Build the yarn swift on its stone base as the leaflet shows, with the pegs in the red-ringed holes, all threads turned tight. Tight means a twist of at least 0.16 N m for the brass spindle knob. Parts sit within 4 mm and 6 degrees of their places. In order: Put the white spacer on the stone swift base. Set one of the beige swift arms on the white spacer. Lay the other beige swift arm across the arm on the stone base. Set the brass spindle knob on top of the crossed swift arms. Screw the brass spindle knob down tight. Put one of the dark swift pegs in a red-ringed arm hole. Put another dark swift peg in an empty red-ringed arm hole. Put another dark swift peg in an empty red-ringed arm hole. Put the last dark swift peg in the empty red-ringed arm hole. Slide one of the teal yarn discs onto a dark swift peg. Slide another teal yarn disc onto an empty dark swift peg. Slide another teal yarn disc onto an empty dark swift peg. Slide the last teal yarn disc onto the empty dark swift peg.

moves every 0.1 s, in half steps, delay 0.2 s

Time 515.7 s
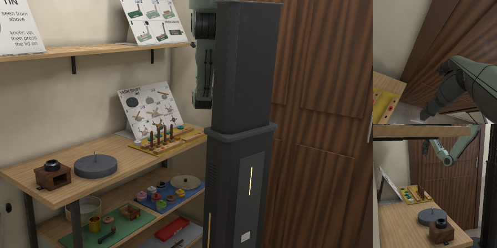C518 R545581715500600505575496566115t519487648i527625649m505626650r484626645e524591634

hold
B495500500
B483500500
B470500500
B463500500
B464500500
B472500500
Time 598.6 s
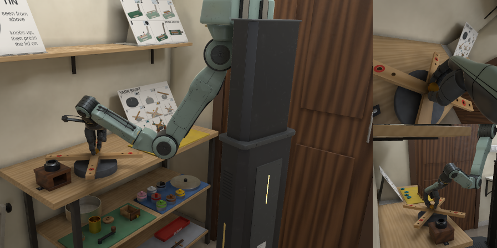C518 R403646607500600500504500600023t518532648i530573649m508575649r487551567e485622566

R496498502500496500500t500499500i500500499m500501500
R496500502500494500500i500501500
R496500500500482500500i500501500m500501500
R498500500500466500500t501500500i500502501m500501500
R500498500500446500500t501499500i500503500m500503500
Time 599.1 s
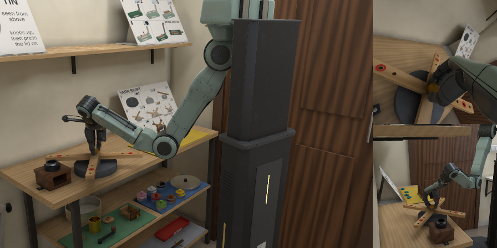C518 R403646607500600500500500600027t517529649i530574649m508576649r487551567e486622566

R500500498500428500500t500498500i500504500m500504500
R500500498500420500500t499498499m500503500
R502500498500422502500m500501500
R502500498498424502500t501500500i500502500m500501500r500499503
R500500498498426500500t501501500r500499504
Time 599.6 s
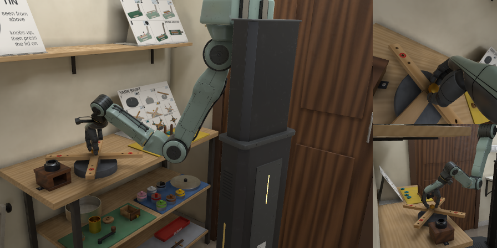C518 R402646607501600500447500585033t518527649i530578649m508580649r487551567e497627568

R500500498500428500500t501502501i500503501m500502501r500499506
R502500498500428502500r500499506
R502500498498426502500t501502500r500499505
R502500498498426500500t501502500r500499503
R502500500498424500500t500502500
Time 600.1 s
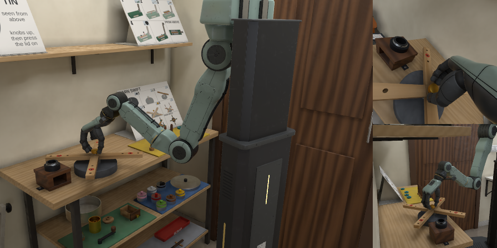C518 R402646606500600501404500529035t519527649i530582650m508582650r487550574e503629573

R502500500498422500500
R502500500498420498500t499502500
R502500500498416498500
R502500500498422500500t500502499i500497500m500497500r500500503
R502500500498438500500i500495500m500495500
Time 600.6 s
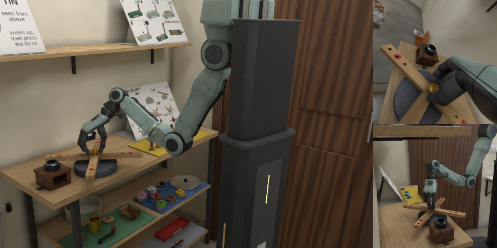C518 R403646605500600501410500457035t520528649i530582650m508582650r487549577e495624583

R500498500498460498500i500495500m500495500
Ri501500500m500499500
R500500498500506498500t500509499i500499499m500498499r500500499
R500500500500528500500t501516496i499495498m500495497r500500496
R498500500500550500500t501523494i498491497m500492496
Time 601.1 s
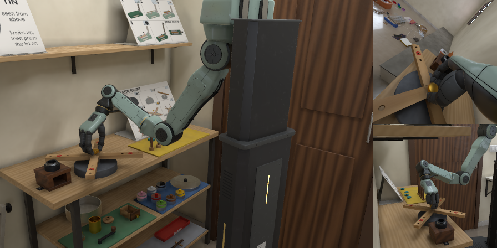C518 R403646606500600500440500420030t520528649i531577650m508577650r487549580e486617590

R496500498500572500500i499493498r500500496
R496498496500582500500t502521495i499493499m500493498r500500497
R496498496500584502500r500500497
R494498498500582502500r500501497
R494500498500578500500r500501497
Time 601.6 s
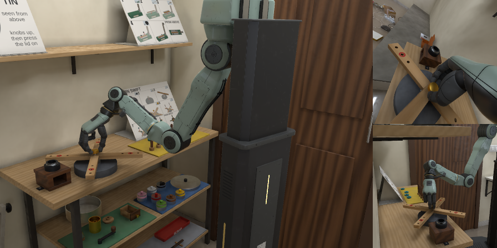C518 R403646606501600500408501461024t519532648i530574649m508575648r487549574e496624583

R494500500502576500500r500501497
R494500500502574502500
R496500500502574502500t504522494r500501497
R496500500500576500500
R494500502500576500500
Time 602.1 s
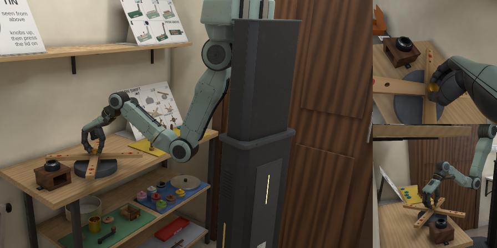C518 R403646606500600500406500534023t518531648i530573649m508575649r487550570e503629572

R496500502502578500500
R496500502502580500500t505521495r500501500
R496500502502582498500
R496500502500578498500
R496500502500568500500
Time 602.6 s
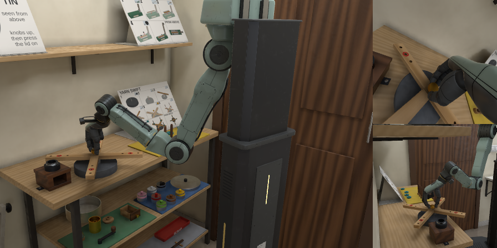C518 R403646607499600500453500588023t518532648i530574649m508575649r487551567e497627567

R498498502502548500500t506519495i500495498m499494498
R496498502502524498500
hold
Rm500494497
Rt505520494m500493497
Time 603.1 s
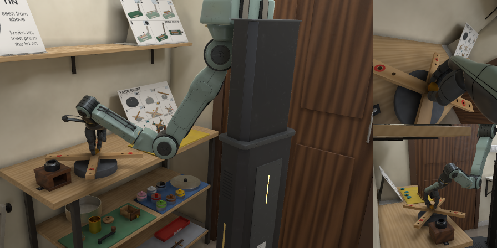C518 R403646607500600500504500600023t519532649i531574649m508575649r487552568e485622566

Rt502511498i499497499m500496499
R496500502500498502500t500501500i500499500m500499500
R496500504500496502500t500499500i500501500m500501500
R496500502500494500500
R498500500500488500500t501500500i500502500m500502500
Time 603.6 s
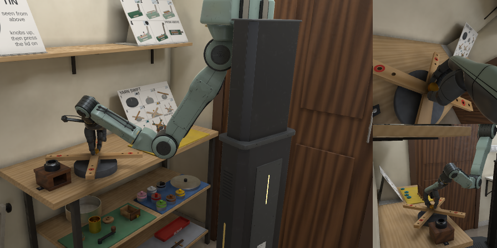C518 R403646607500600500504500600024t519532649i531574649m507575649r487552568e485622566

R500500500500478500500i500502500
R500500500500460500500t501497500i500504500m500504500
R500500498500436500500t500497499
R500500498500422500500
R500500498500422500500t500501500i500503501m500502501r500498504
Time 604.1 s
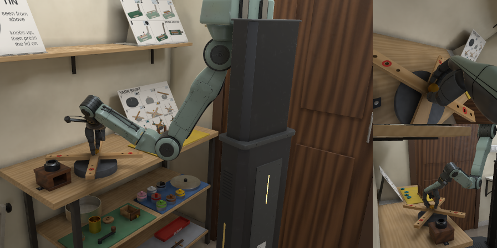C518 R402646607500600500483500599030t520528649i531577649m507578649r487552568e489624566

R500500498500424502500i500503501r500499506
R500502498498424502500t500502500m501502500r500499506
R502500498498426500500t500502500i500502500r500499506
R502500498500428500500i500501500r500498505
R500500500498428502500
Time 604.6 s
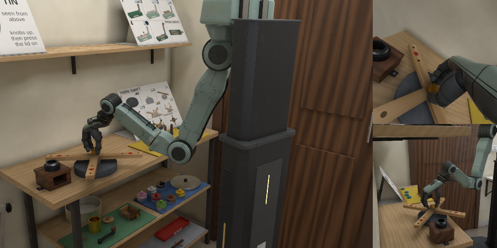C518 R402646606501600500421500561035t519528649i531582650m508582650r487550573e501629570

R500500500498426502500
R502500500498426500500
R502500500498424500500t499502500
R502500500498420500500
R502500500498418500500t499502500
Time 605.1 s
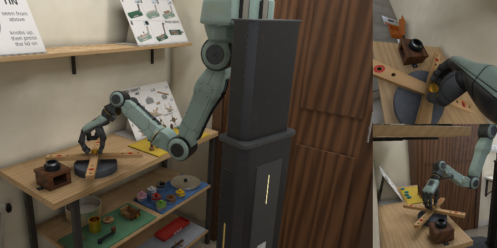C518 R403646606500600501400500495036t520528649i531583650m508583649r487548578e501627577

R502498500498416500500i500499500r500500502
R502498500498428498500t499501500i500495500m500496501
R500498502498446498500
R500500500500470500500i500495500m500495500
R500498500500494500500t499503499i500499500m500499499
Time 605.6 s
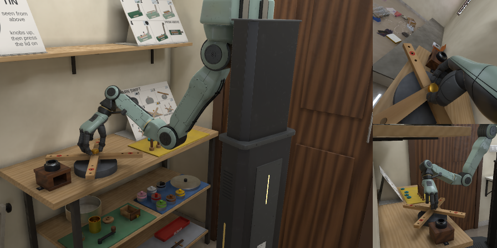C518 R403646605500600501430500428034t520528649i531581650m508582650r487548580e489620588

R500498500498516498500t500510498i500498499m500497498r500500498
R498500500500536498500t501517496i499495498m500495498r500500496
R498502498500558500500t502523494i499491497m499491497
R498500496500578500500i499493498r500500496
R496498496500584500500t503522494i499493498r500500497
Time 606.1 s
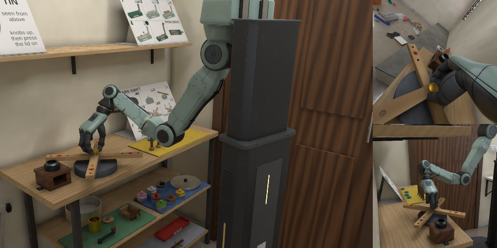C518 R403646606500600500430500429026t519531648i531575649m508576648r487548578e488619588

R494498498500584502500r500500497
R494500498502580502500r500501497
R494500498502576502500r500501497
R494498500500576502500
R494498500500576500500r500501497
